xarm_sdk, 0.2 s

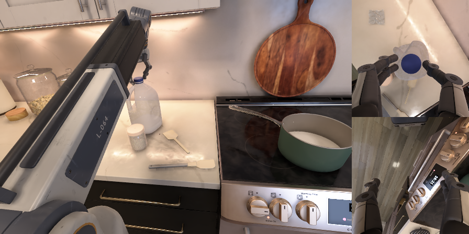R 663 -13 161, 0 0 -100, 0 100 0, 126, tips 0 -75 146, 12 74 147, -12 74 147. L 293 779 252, -16 33 -93, 91 42 -1, 51, tips 0 35 146, 12 -33 147, -12 -33 147. Camera 213 7 483, 25 82 -51, 94 -34 -8
right.set_servo_cartesian([663.1, -12.8, 161.1, -179.9, -0.1, 180.0])
right.set_gripper_position(850)
right.move_thumb(0.0, -74.9, 145.6)
right.move_index(11.5, 73.6, 146.7)
right.move_middle(-11.5, 73.6, 146.7)
left.set_servo_cartesian([293.0, 779.2, 251.5, -179.6, -21.7, 115.0])
left.set_gripper_position(343)
left.move_thumb(0.0, 34.6, 145.6)
left.move_index(11.5, -33.4, 146.8)
left.move_middle(-11.5, -33.4, 146.6)

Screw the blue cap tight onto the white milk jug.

right.set_servo_cartesian([663.0, -12.6, 161.1, -180.0, -0.1, 180.0])
left.set_servo_cartesian([293.0, 778.2, 250.2, -179.9, -21.8, 115.0])
left.set_gripper_position(285)
left.move_thumb(0.0, 29.5, 145.6)
left.move_index(11.5, -28.4, 146.8)
left.move_middle(-11.5, -28.4, 146.6)
